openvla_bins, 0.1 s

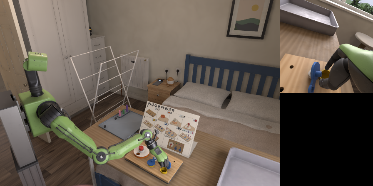R 148 440 1200, 19 82 54, 60 34 -73, 16, tips 15 25 125, 15 68 126, 6 44 74, -10 40 66. Base. Camera 995, -2 -90 -44

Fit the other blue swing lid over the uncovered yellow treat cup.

130 129 130 128 126 127 35 128 128 128 128 129 129 128 128 129 128 128 128 128 128 128
